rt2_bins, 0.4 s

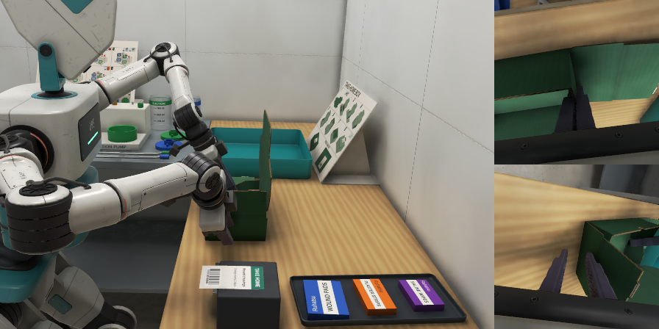R 470 -152 51, 23 59 -78, 3 79 61, 34. L 503 119 28, 51 -1 -86, 3 100 1, 2. Camera 431 -1148 564, 7 94 -33, 100 -7 3

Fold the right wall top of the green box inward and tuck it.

0 128 135 129 128 128 128 186 128 128 128 128 128 128 255
